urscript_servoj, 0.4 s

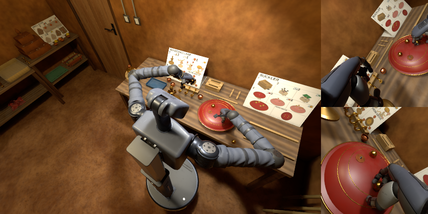R joints 70 57 -88 114 55 -48 34, 507 -168 96, -1 0 -100, 83 55 0, 22, tips 15 19 124, 17 68 125, 7 44 74, -10 40 66, -21 39 60. L joints 90 50 -71 121 74 -79 45, 489 131 313, 0 0 -100, -89 45 0, 29, tips 16 -17 107, 17 -77 108, 6 -44 74, -10 -40 66, -21 -39 60. Torso joints 671. Base. Camera -212 -275 1165, 41 44 -80, 60 -79 -12
servoj([1.2244, 0.9931, -1.5399, 1.9963, 0.9523, -0.8464, 0.5918]) # right
rq_move(197) # right
set_thumb([0.015, 0.019, 0.124]) # right
set_index([0.017, 0.068, 0.125]) # right
set_middle([0.007, 0.044, 0.074]) # right
set_ring([-0.010, 0.040, 0.066]) # right
set_little([-0.021, 0.039, 0.060]) # right
servoj([1.5742, 0.8810, -1.2437, 2.1198, 1.2939, -1.3855, 0.7795]) # left
rq_move(179) # left
set_thumb([0.016, -0.017, 0.107]) # left
set_index([0.017, -0.077, 0.108]) # left
set_middle([0.006, -0.044, 0.074]) # left
set_ring([-0.010, -0.040, 0.066]) # left
set_little([-0.021, -0.039, 0.060]) # left
set_torso([0.671])
set_base([0.000, 0.000, 0.0000])

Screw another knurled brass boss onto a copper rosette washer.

servoj([1.2318, 1.0209, -1.5351, 1.9476, 1.0076, -0.8138, 0.5122]) # right
rq_move(180) # right
set_index([0.014, 0.081, 0.126]) # right
set_middle([0.006, 0.044, 0.073]) # right
servoj([1.5743, 0.8840, -1.2425, 2.1221, 1.2952, -1.3848, 0.7793]) # left
set_thumb([0.016, -0.016, 0.107]) # left
set_base([0.000, 0.000, -0.0001])
